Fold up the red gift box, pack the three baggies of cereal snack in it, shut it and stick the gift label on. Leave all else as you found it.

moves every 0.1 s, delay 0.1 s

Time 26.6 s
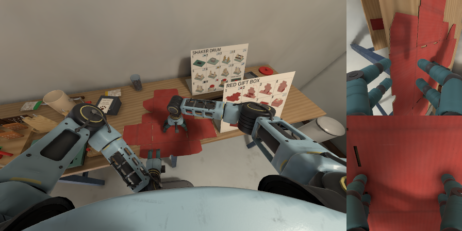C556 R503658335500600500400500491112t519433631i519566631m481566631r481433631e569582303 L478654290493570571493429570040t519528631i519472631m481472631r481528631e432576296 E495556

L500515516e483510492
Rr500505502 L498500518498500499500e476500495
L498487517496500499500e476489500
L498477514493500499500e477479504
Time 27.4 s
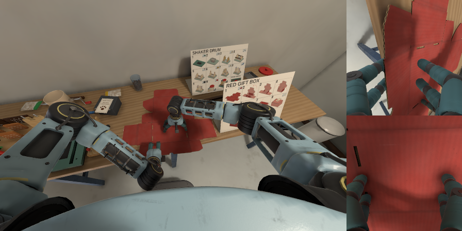C556 R503659336500600501400500491112t518434631i519566631m481566631r481434631e569582303 L477651299494579561492439579043t519528631i519468632m481469632r481528631e422573295 E495556

L498476527478500498500m500505499
L498479529480500497500i500506499m500506499
Ri500493503 L498482531484500497500
Rt500505502 L498485532488500498500i500507499m500506499
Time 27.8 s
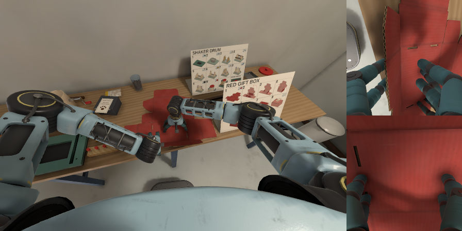C556 R503659335500600500400500491112t519434631i519566631m481566631r481434631e569582303 L477644306495591542491458590042t519528631i519469631m481470631r481528631e413561294 E495556

Rr500506501 L498489533492500498500m500506499
Ri500493502 L498495533495500499500m500506499
L498500533i500506499m500506499
L497506532i500506499m500506499
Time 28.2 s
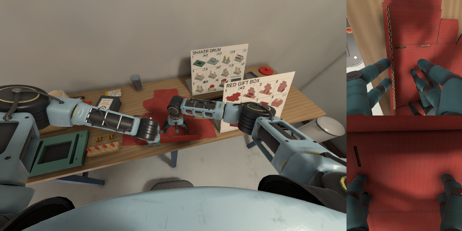C556 R503659335500600500400500491112t519434631i519566631m481566631r481434630e569582303 L476641316497594533490467594041t519528631i519471631m481471631r481528631e409556293 E495556

L497510531i500506499
L498514528
Rr500505503 L498515524
L499512516
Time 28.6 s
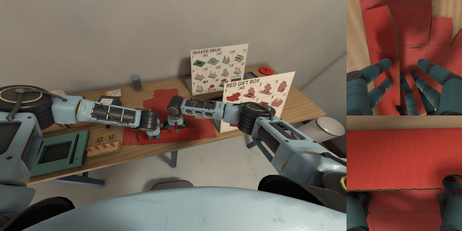C556 R503659335500600500400500491112t518434631i519566631m481566631r481434630e569582303 L475644325497595532490468594039t519528631i519473631m481473631r481528631e410557294 E495556

Ri500493503 Lm500503500
Li500504500
hold
hold
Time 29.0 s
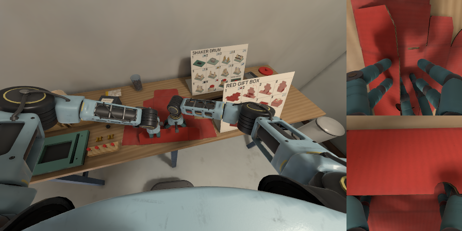C556 R503659336500600500400500491112t519434631i519566631m481566631r481434631e569582304 L475646328497595531491469594040t519528631i519472631m481473631r481528631e411558295 E495556

Rm500495502r500506502 L498497499501500500500m500503500
R502512496 L496487492500500500500
L492474481498500500500e483482493
Rt500505502 L486464469496500500500i500503500e475476488
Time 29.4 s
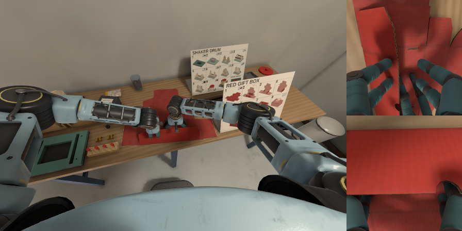C556 R503659335500600500400500491112t519434631i519566631m481566631r481434631e569582303 L474644326497595531491469595038t519528631i519474631m481474631r481528631e410557294 E495556

R502511497 L474468459496500500500e465477480
L462479454496500500500i500501500m500499500e457484471
R502511497 L453494452496500500500i500498500e452492462
L450506454495500500500i500497500m500498500e454498458
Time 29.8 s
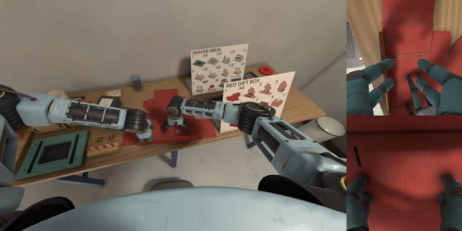C556 R503659335500600500400500491112t518434631i519566631m481566631r481434631e569582303 L466635314498596528490472596036t519528631i519476631m481474631r481528631e401550288 E495556

L458526468495500500500i500497500m500498500e467510466
L469544484495500500500e481525477
L480550502495500500500e496528492
L486545517495499500500i500499500
